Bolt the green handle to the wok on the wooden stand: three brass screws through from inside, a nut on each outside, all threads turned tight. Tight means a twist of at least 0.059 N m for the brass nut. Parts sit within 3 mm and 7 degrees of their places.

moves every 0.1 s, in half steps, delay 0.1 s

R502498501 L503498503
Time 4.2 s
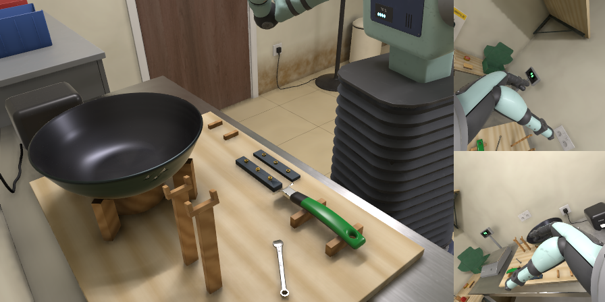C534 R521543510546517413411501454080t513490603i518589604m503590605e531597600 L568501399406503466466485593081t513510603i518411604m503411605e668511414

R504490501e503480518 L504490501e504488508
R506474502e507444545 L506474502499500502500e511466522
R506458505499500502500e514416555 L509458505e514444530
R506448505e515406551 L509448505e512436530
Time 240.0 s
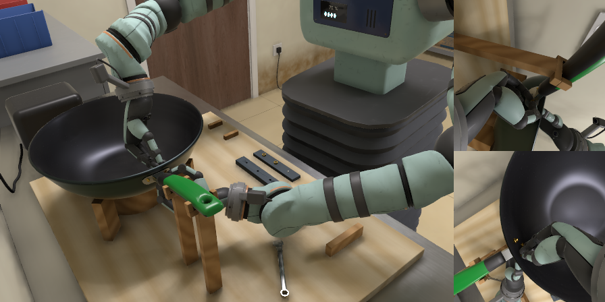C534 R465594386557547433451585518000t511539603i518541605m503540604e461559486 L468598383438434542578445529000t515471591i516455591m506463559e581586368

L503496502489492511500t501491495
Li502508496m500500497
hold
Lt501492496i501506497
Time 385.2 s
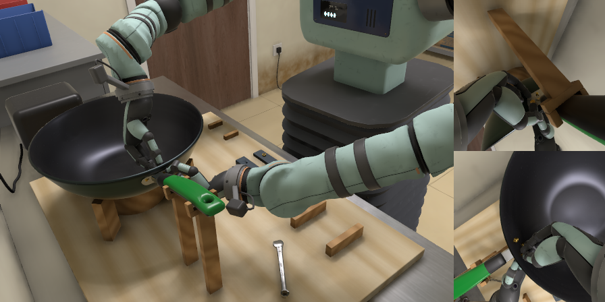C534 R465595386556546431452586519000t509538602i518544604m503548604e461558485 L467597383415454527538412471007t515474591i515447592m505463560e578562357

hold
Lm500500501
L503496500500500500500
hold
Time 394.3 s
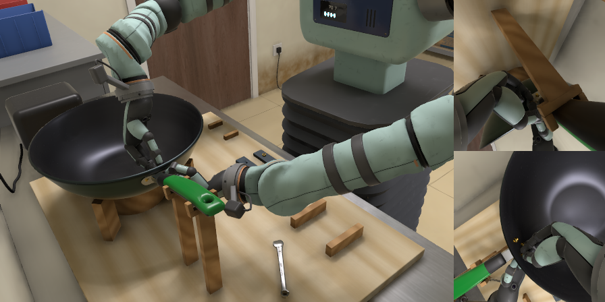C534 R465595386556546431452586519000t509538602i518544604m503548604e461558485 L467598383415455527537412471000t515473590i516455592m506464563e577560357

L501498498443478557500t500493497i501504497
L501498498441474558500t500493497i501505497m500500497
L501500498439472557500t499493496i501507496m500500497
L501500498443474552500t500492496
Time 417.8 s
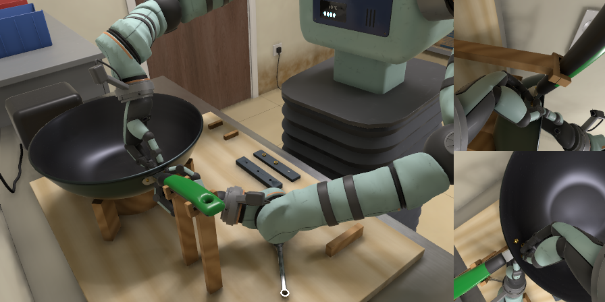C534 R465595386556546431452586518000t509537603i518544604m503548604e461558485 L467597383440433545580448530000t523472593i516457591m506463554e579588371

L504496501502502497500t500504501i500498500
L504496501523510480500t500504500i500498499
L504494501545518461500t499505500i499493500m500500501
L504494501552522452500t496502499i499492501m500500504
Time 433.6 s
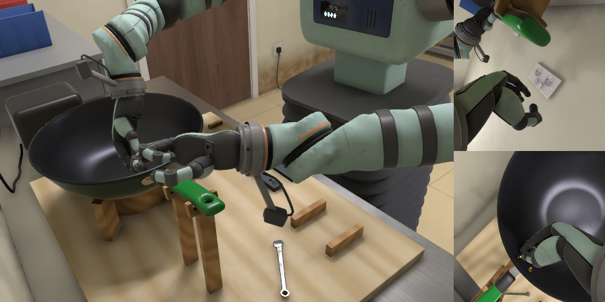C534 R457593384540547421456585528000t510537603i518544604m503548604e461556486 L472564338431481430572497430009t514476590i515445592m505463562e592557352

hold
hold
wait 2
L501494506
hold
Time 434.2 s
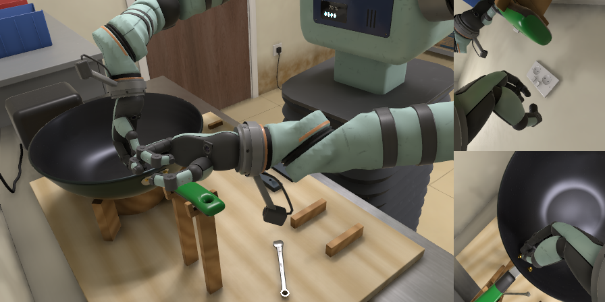C534 R457593384540547421456586528000t510537603i518544604m503548604e461556486 L472564337432483429572500431009t514476590i515445592m505463562e592557352

hold
hold
L502498494514494501500
L503498487530488500500
L503496487534486498500
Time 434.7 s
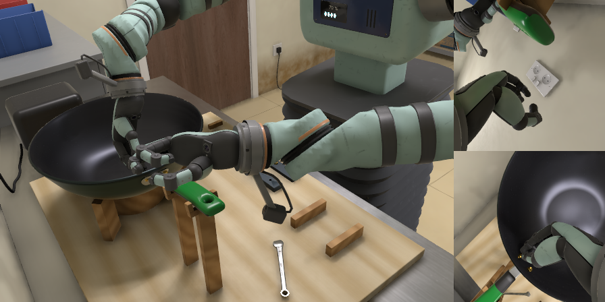C534 R458593384540547421456586528000t510537603i518544604m503548604e461556486 L472564336433486427574503432009t514476590i515445592m505463562e591557352

L506498489534488498500
L509500494534488498500
L510500497534486498500
L510504500534486496500
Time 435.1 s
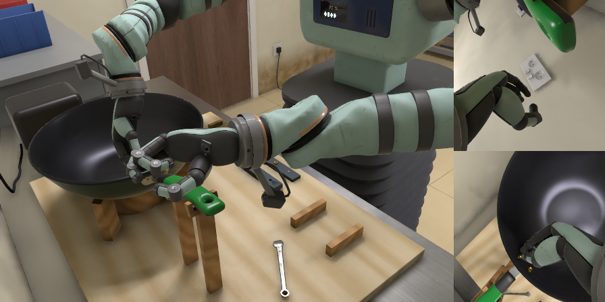C534 R457593384540546421456586528000t510537603i518544604m503548604e461556486 L473565333441507420580519443009t514476590i515445592m505463562e591553351

L509506502534488496500
L508508506535488494500e490474500
L507508508533486493500
L505510506532486492500
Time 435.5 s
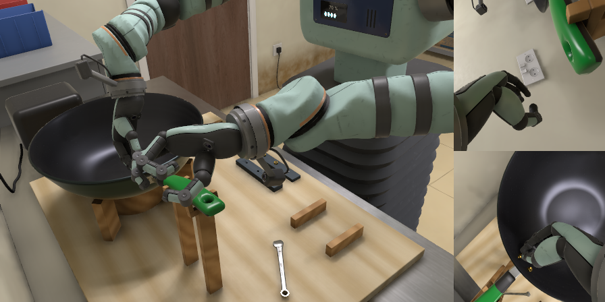C534 R457593384540547421456586528000t510537603i518544604m503548604e461556486 L475567333450530419586529458009t514476590i515445592m505463562e590548351

L502512507533486493500
L501510508533486493500
L497510510532486492500
L494506511532486492500
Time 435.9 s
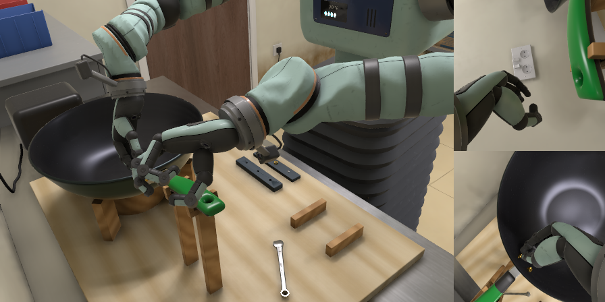C534 R457593384540547421456586528000t510537603i518544604m503548604e461556486 L476571334461553425591533475009t514476590i515445592m505463562e587544351

L494506511533484493500
L493504512533484493500
L490504513532484494500
L491502516530484493500e469484511
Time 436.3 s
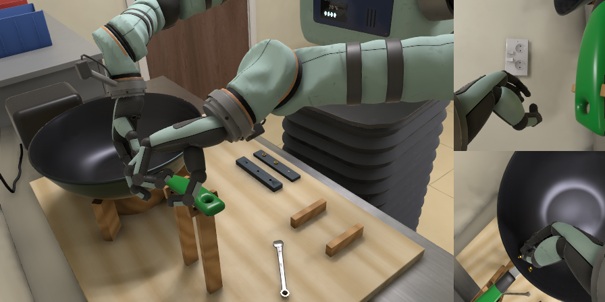C534 R457593384540547421456586528000t510537603i518544604m503548604e461556486 L475574337472573437595531494009t514476590i515445592m505463562e582541353

L492502517532482492500e467482513
L495500519532482492500
L499498522532484492500
L501496526532484492500
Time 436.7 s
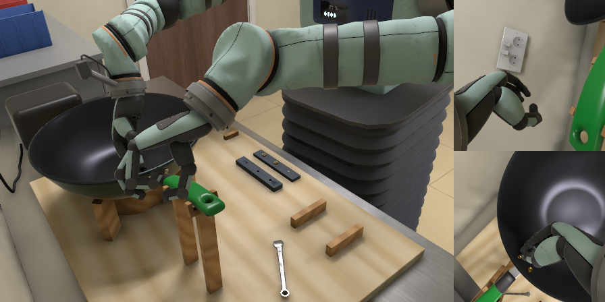C534 R457593384540546421456586528000t510537603i518544604m503548604e461556486 L473576340485587454596524514009t514476590i515445592m505463562e576538355

L504496528530484490500
L508496532530486487500
L512492534531488486500
L515490537531488486500
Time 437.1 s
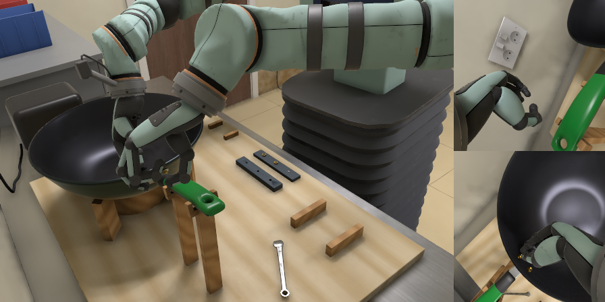C534 R457593384540546421456586528000t510537603i518544604m503548604e461556486 L474576347496597475595511530009t514476590i515445592m505463562e572535357

L518490539529490485500
L517490533525492487500
L513492525517496491500
L507494513509498494500
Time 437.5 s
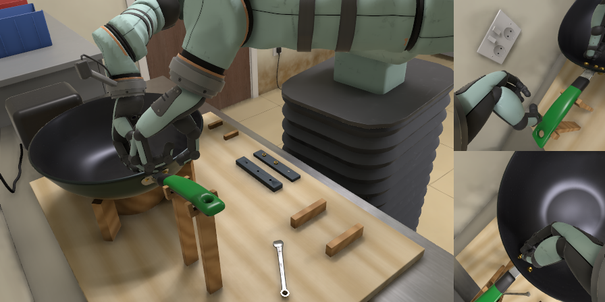C534 R457593384540546421456586528000t510537603i518544604m503548604e461556486 L477575355508600497593494537009t514476590i515445592m505463562e570532358

hold
hold
hold
hold
hold
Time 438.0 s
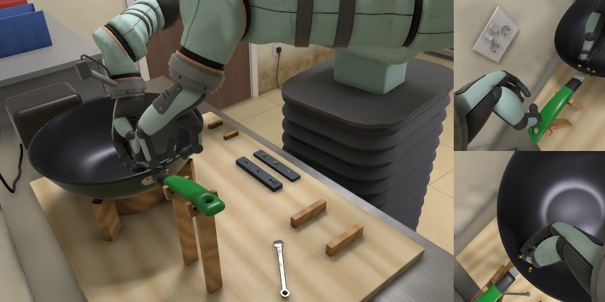C534 R457593384540546421456586528000t510537603i518544604m503548604e461556486 L478575357510599501592490538009t514476590i515445592m505463562e569532359

L504498501
hold
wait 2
R505500496
R509502492
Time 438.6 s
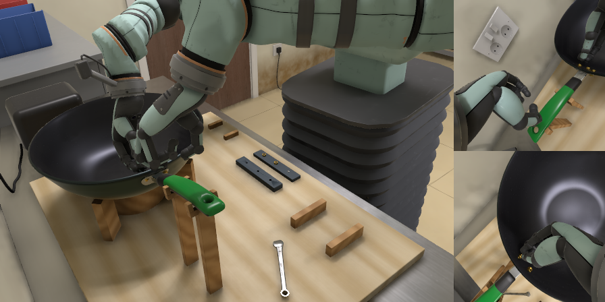C534 R457593384540546421456586528000t510537603i518544604m503548604e461556486 L478575357510599501592490538009t514476590i515445592m505463562e570532358

R509502494
R508502496
R505500496
R504498498
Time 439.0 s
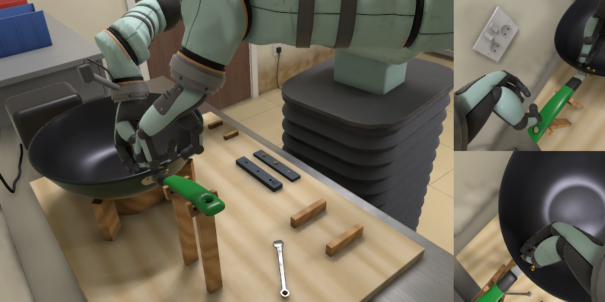C534 R459594383540547421456585528000t510537603i518544604m503548604e461557484 L478575357510599501592490538009t514476590i515445592m505463562e570532358

R503498500
hold
R501494506
R497490513
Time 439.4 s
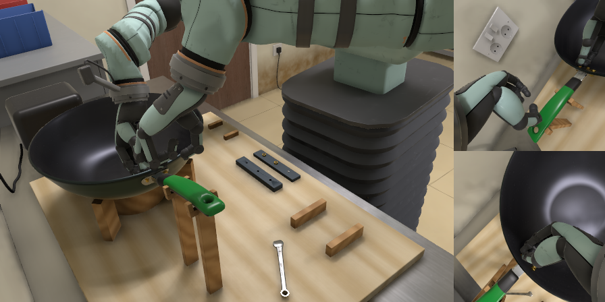C534 R459594382540546421456586528000t510537603i518544604m503548604e462557484 L478575357510599501592490538009t514476590i515445592m505463562e570532358

R491484526
R484478533
R483476535
R487478533
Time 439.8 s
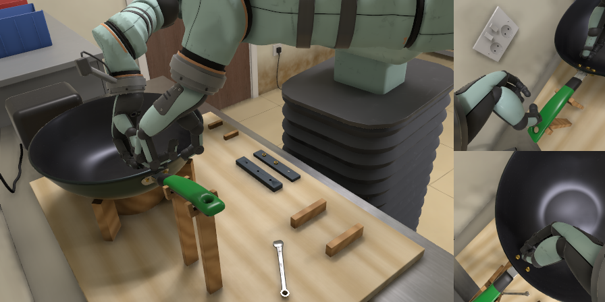C534 R457592387540546421456585528000t510537603i518544604m503548604e460556488 L478575357510599501592490538009t514476590i515445592m505463562e570532358

R493486520
R500494507
hold
hold
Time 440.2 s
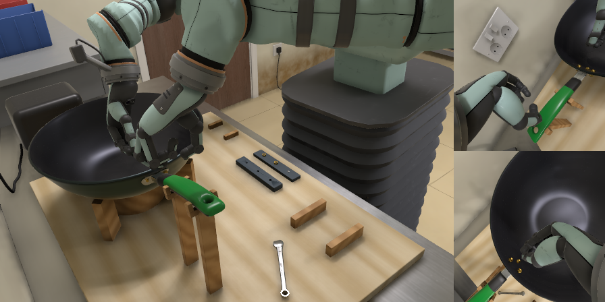C534 R454589391540546421456586528000t510537603i518544604m503548604e458554493 L478575357510599501592490538009t514476590i515445592m505463562e570532358

hold
Lt500502504i499497505m500500504
Lt500511511i499486512m500497518
Lt500524514i500474513m499479536
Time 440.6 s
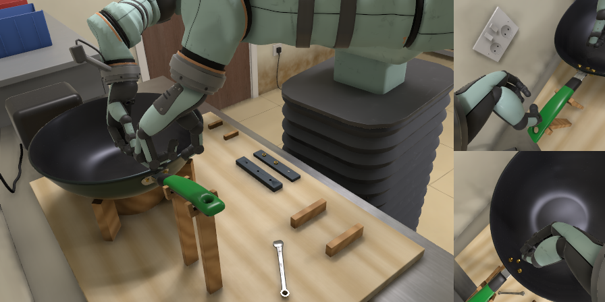C534 R454589391540546421456586528000t510537603i518544604m503548604e458554493 L478575357510599501592490538011t514477592i514443595m505464564e570532358

Lt501531509i503471507m498459537
Lt499523503i504480501m498451525
Lt498513499m500464509
Lt498505499m501482501
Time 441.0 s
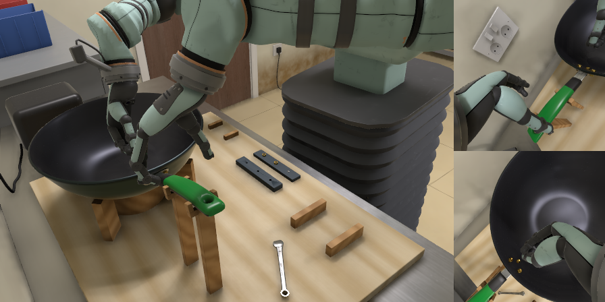C534 R454589391540546421456586528000t510537603i518544604m503548604e458554492 L478575357510599501592490538078t514507604i517412605m503422606e570532358

hold
L503498502t500495501i500502501m500502500
L505512504t500489501i500508501m500509500
L506528505500498500500t500485501i500512501m500511500
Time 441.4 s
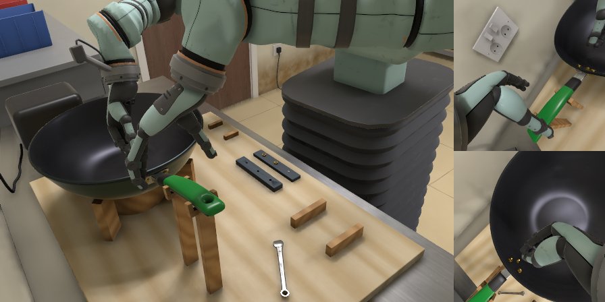C534 R454589391540546421456586528000t510537603i518544604m503548604e458554492 L478575357510599501592490538081t513507604i517412605m503413606e570532358

L511540506500496500500t500488500i500512500m500511500
L512546507500496500500t500490500i500510500m500511500
L510544507t500496500i500504500m500506500
L508538506500498500500t500496500i500505500m500505500
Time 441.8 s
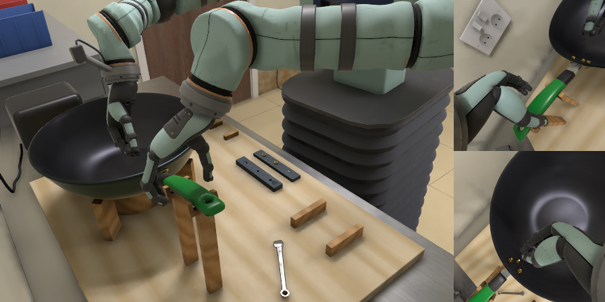C534 R454589391540546421456586528000t510537603i518544604m503548604e458554492 L480585358511599501591490540053t513493605i517427605m504427606e571536357

L508528503m500504500
L506520502t500492499i500504500m500503499
L503508502t500499500i500501500m500502500
Li500501500
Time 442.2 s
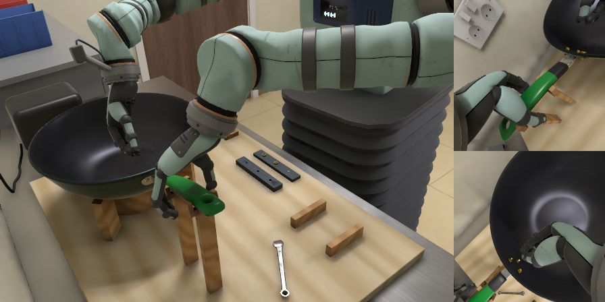C534 R454589391540546421456586528000t510537603i518544604m503548604e458554492 L481591358511599501591490541044t513488604i517431605m504431605e572540357

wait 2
Lt500498500i500503500m500503500
Lt500492500i500508500m500509500
Lt500489500i500512500m500513500
Lt500489500i500512500m500511500
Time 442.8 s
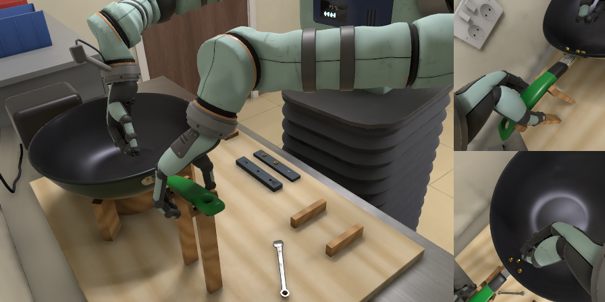C534 R454589391540546421456586528000t510537603i518544604m503548604e458554492 L481591358511599501591490541033t513483605i517438606m504439606e571540357

Lt500496499i500504499m500502499
Lt501485496i500510497m500505498
Lt500497500i501502500m500502500
Lt501491498i500507499m500505499
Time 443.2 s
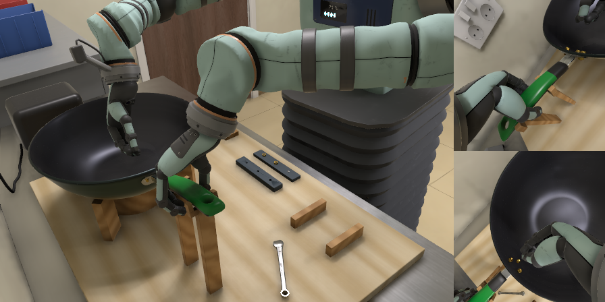C534 R454589391540546421456586528000t510537603i518544604m503548604e458554492 L481591358511599501591490541015t513474603i517447604m504445605e571540357

Lt502482493i500511496m500507497
L502498501t503474488i499517493m500509496
Lt499505502i500494502m500497502
Lt498509503i500492503m500494503
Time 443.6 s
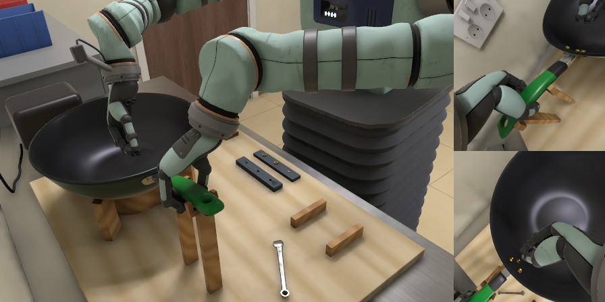C534 R455589391540546421456585528000t510537603i518544604m503548604e458554492 L481592359510599501591490541003t514467601i517452603m504453602e572540357

Lt498511504i501491503
Li501496501
Lt499504501i500501500
Lt499500500
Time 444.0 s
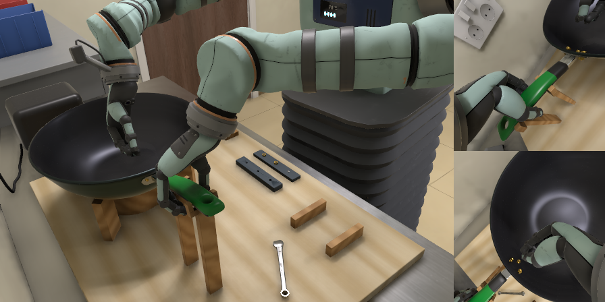C534 R454589391541546421457586528000t510537603i518544604m503548604e458554492 L481592358511599501591490541022t512479606i518444606m504446605e572540357

L503494502t500497499
L500488503498500499500t501496499
L499478504495500496500
L498470509492500497500
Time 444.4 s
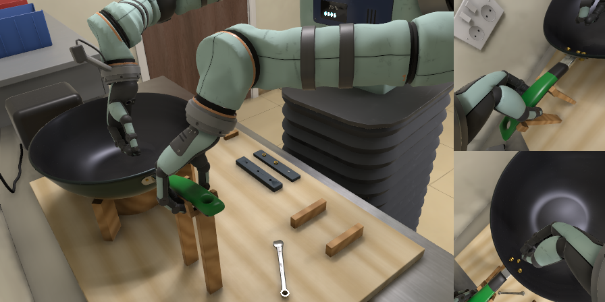C534 R455589391540546421456586528000t510537603i518544604m503548604e458554492 L481590359511599500591490541019t512477605i518446606m504446605e571540357

L499466512492498497500
L509470517494492495500t500498499e490470507
L523476525495486496500t500497499
L539484535498480499500i500502499
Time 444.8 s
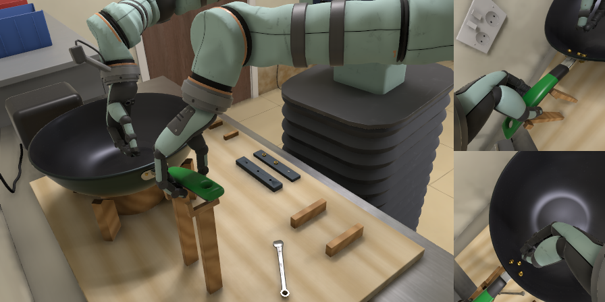C534 R454589391541546421457586528000t510537603i518544604m503548604e458554492 L482585361515599495588489545019t513476605i518444606m504446605e569534358

L548496542502476501500i500503499
L550510543503474502500
L547520541506474505500i500504499
L544526541507474508500
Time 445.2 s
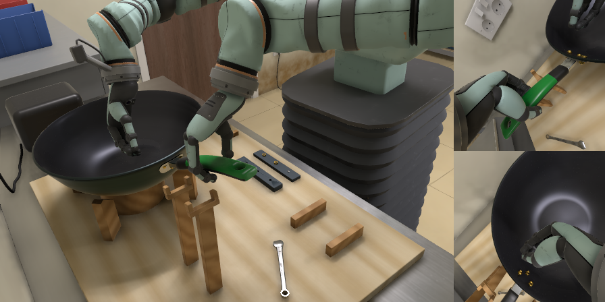C534 R455589391540546421456586528000t510537603i518544604m503548604e458554493 L493587370513599500577490563018t513476604i517444606m504446605e574530356

L540526543505476506500i501505498
L539516548503474502500
L537504554502472501500
L535500560503472500500t500501500i500502500
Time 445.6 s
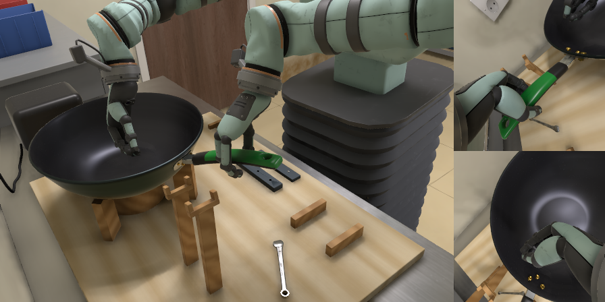C534 R454589391540546421456586528000t510537603i518544604m503548604e458554492 L501591381508600505564491577015t513475604i518448604m504446605e574528357

L531498561501472498500t500496499i499501500m500502499
L527498563500472500500t501489497i499504499m500504499
L523496563500472500500t501483494i499508497m500506498
L517496553501476498500t501487496
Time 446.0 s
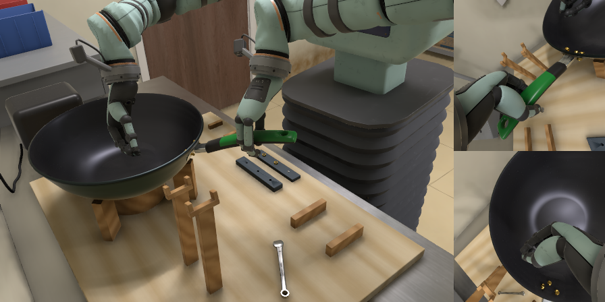C534 R455589391540546421456586528000t510537603i518544604m503548604e458554492 L506591392507600507548491587010t513470603i518448604m504448604e568523361

L513496543501482498500t500494499i500506499
L507496523500490500500t500500501i500503500m500499501
L504496508t499502501i500502500m500498501
L503496502t499502500i500502499m500497501
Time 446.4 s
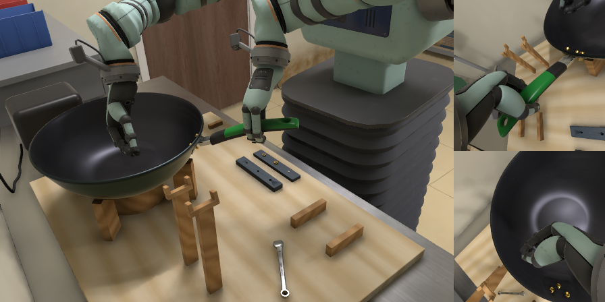C534 R454589391541546421457586528000t510537603i518544604m503548604e458554492 L508591400506600507538491592008t513469603i518447605m504451604e561518367

Lt499502501i500501500
Lt500501500
Lt500499500m500501500
Li500500499m500501500
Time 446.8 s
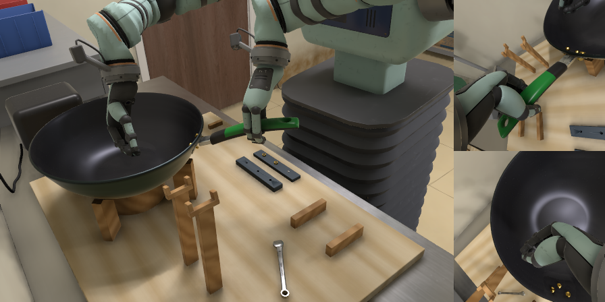C534 R454589391540546421456586528000t510537603i518544604m503548604e458554492 L508591400506599508538490592012t513472604i518447605m504449604e561518367

Lt500500499i500499500m500499500
Lt500501500i500498500m500498500
Lt500503500i500497500m500497500
Lt500507500i500494500m500493500
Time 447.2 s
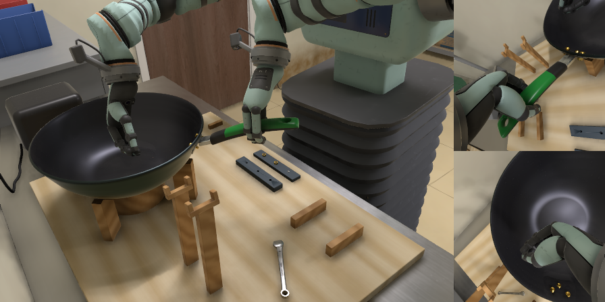C534 R454589391540546421456586528000t510537603i518544604m503548604e458554492 L508591400506599508538490592014t513473604i518445605m504448604e561518367

Lt500513501i500488501m500488501
Lt500518501i500484501m500483501
Lt500516501m500485501
hold
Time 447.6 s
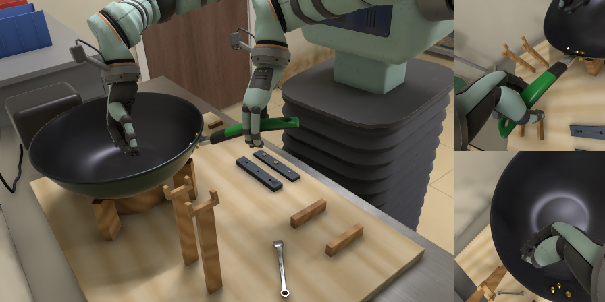C534 R454589391540546421456586528000t510537603i518544604m503548604e458554492 L508591400506599508538490592041t513486605i518431606m504434605e561518367

hold
hold
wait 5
L503496500
L502486501
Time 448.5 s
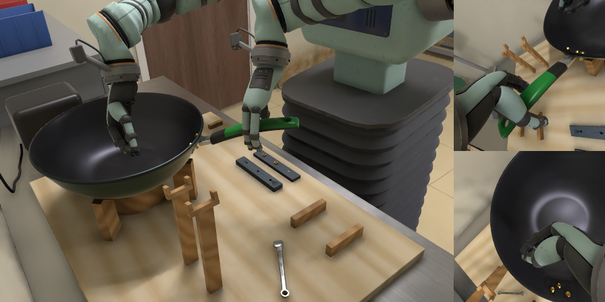C534 R454589391540546421456586528000t510537603i518544604m503548604e458554492 L508591400506599508538490592054t513494605i518427606m504427606e561518367

L502476501
L501462498
L500452497
L498448496
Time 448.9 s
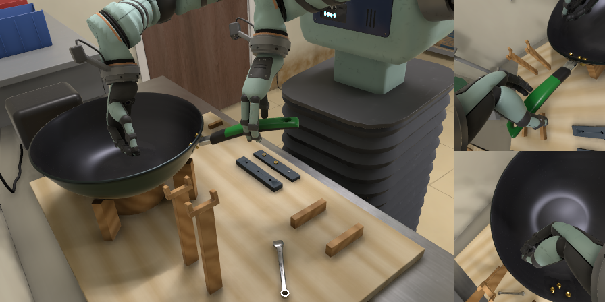C534 R454589391541546421456586528000t510537603i518544604m503548604e458554492 L508585399506599508538490592054t513494605i518427606m504427606e563515367

L498450496
L498458499
L500470500
L503484500
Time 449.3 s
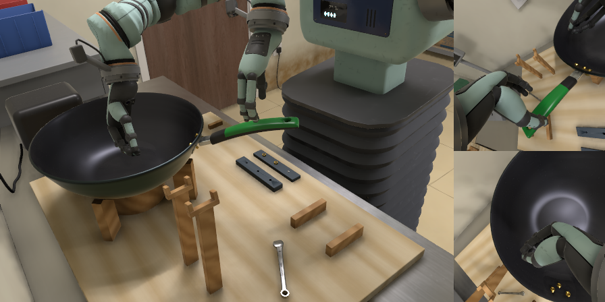C534 R454589391540546421456586528000t510537603i518544604m503548604e458554492 L507576399506599508538490592054t513494605i518427606m504427606e565508368

L503494500
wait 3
Lt500502500i499497500m500504499
Lt500507500i498492500m500516491
Lt500513499i496487499m501532475
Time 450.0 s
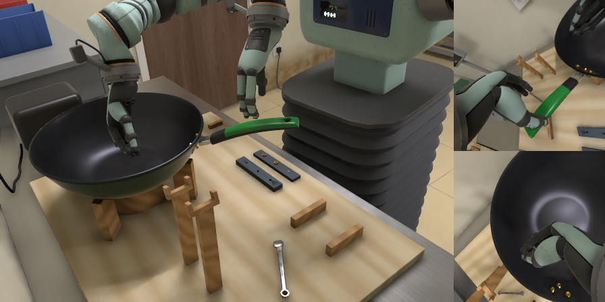C534 R454589391540546421456586528000t510537603i518544604m503548604e458554492 L507575399506599508538490592055t513495605i517426606m504430605e566507368

Lt500514498i496487498m502531462
Lt500511498m502519467
Lt500506499
Lm500501493
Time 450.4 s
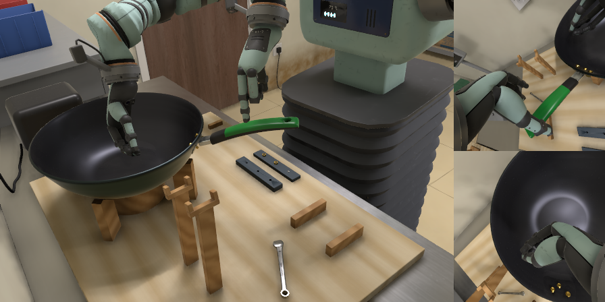C534 R454589391540546421456586528000t510537603i518544604m503548604e458554492 L507575399506599508538490592059t513509603i513412604m505463567e566507368

hold
Lm500500499
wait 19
R506498505499494502500t502491502i500507501m501503501 L496500505496506499500t500492501i500508500
R510500510498484503500 L488502509493514500500t500488498i500515493
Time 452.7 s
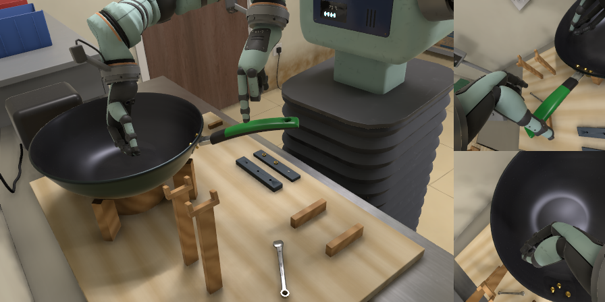C534 R454589391540546421456586528000t510537603i518544604m503548604e458554492 L507575399506599508538490592061t513511603i513411604m505464563e566507368

R512502514498474503500 L480506513487524500500t500486492i500516489e480522503
R515502517495468504500 L478510516483530502500t500488488i500512488e476526505
R518502519495464504500 L480510520482532504500t500490489i500509493e478524506
R520502520495464504500 L485508523485534503500t501489493i501510497e482524504
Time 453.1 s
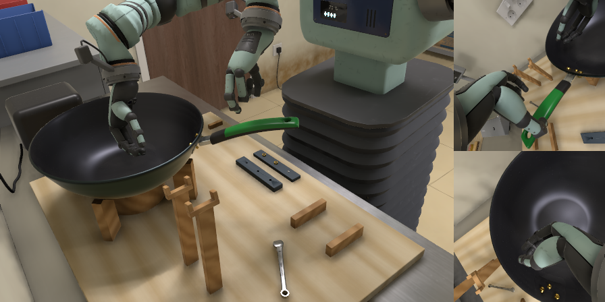C534 R457590394553546428450585518009t512529605i518551605m504551605e458556495 L503577401507600497553499585036t513495598i513430594m505464563e562510370

R519502517494464505500 L489510524486534505500t501489497i501509499e488528496
R519502517494464505500 L494512528489534504500i501510500
R521502519495464504500 L498518532494536505500t501490499i501505500
R520504520495464504500 L502528537498536503500t500493500i500503500
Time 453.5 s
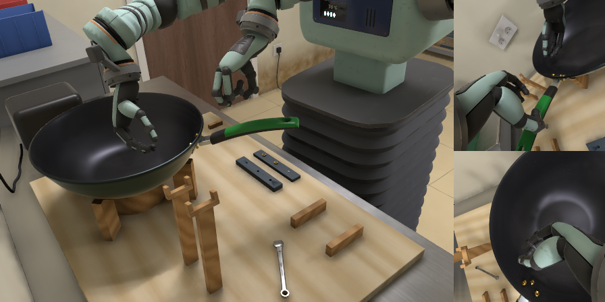C534 R462591399571545446445583497010t512529605i518551605m504551605e458560497 L499580407501599485575509565017t514482591i514442592m505464563e558517370

R518504519494464505500 L507546540503536500500t500500499i501504498m500500499
R519502517494464505500 L510564543507534498500t499504500i500502500
R519504517494464505500 L517580541508528496500t500499500
R519504517493466502500 L522590537509524494500
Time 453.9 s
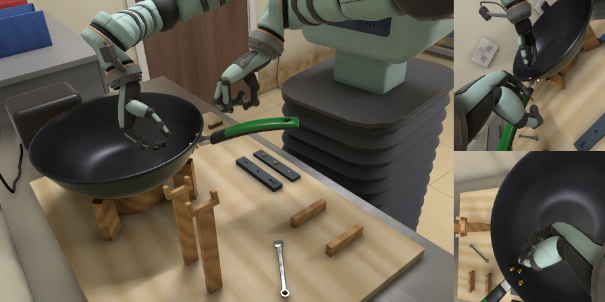C534 R466592403581545462445581480010t512529605i518551605m504551605e458562498 L500590414498599486588508546012t514479590i515446591m505464562e557527368

R521504516495470504500 L532592534508524496500m500500501
R521504511495476504500 L543590533506526499500t501496498i501506498m500500499
R519504505 L556582535501528498500t501489495i502512494m500500498
R516502502500496500500 L562570537500530497500t500499500i500499500m500500501
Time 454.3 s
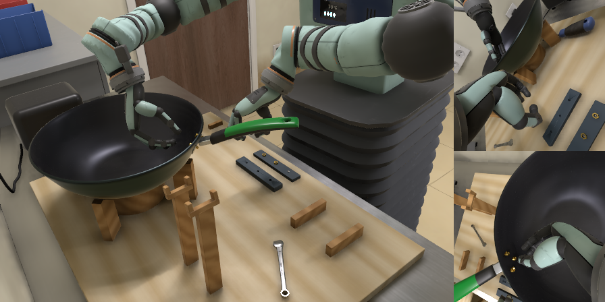C534 R470594407586546480449578464010t512529605i518551605m504551605e459564498 L506611422499600492596504528009t514476590i515446592m505464562e557545367

R510500500 L553550533499526494500m500500501
L540530523498518493500
L523512513498508496500t500503501
L508502506
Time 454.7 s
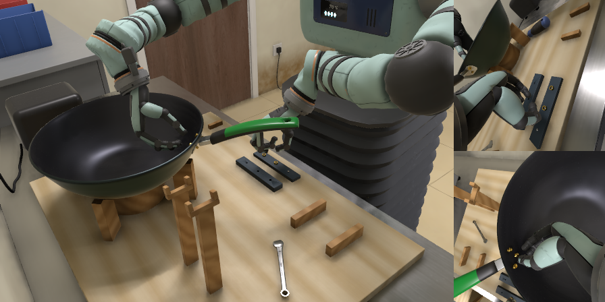C534 R472595407587546481450578463010t512529605i518551605m504551605e459564498 L518623429501600490600500510007t514474590i515446591m505464562e559555367

hold
hold
hold
R510500497500502500500 L501508496500502500500
